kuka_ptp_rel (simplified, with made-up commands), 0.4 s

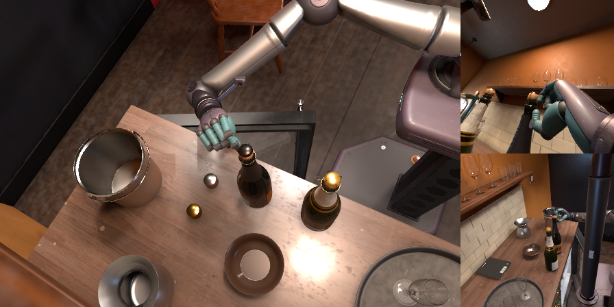R joints -6 85 58 53 50 98 -98, 419 423 1202, -84 51 -17, -4 25 97, 5, tips 17 32 107, 18 62 108, 7 43 74, -10 41 66, -21 39 60. Torso joints 805. Camera 228 628 1855, 29 -27 -92, -88 -46 -14

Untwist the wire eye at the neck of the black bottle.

PTP_REL {A1 3.89, A2 -12.10, A3 -10.24, A4 14.12, A5 6.09, A6 -15.18, A7 33.73}
